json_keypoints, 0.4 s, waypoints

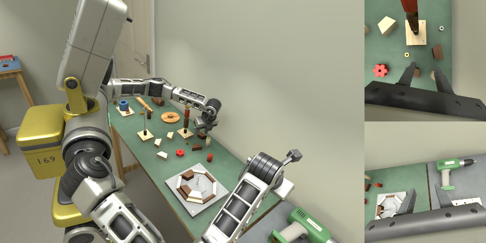R 550 -316 265, 57 24 -79, 39 -92 0, 46. L 545 172 87, -2 33 -95, 100 5 0, 46. Base. Camera 134 -601 780, 29 75 -59, 95 -32 7
{"right": {"points": [481.9, -344.6, 359.7, 537.2, -285.7, 265.0, 563.1, -346.6, 265.3]}, "left": {"points": [546.9, 133.0, 200.8, 577.8, 173.7, 87.3, 512.1, 170.6, 87.4]}, "base": [0.0, 0.0, 0.000]}

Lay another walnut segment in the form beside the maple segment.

{"right": {"points": [482.2, -344.7, 359.4, 537.5, -285.8, 264.7, 563.3, -346.7, 265.0]}, "left": {"points": [582.7, 180.9, 182.4, 603.5, 222.3, 66.9, 541.4, 200.7, 66.7]}, "base": [0.1, 0.0, 0.000]}
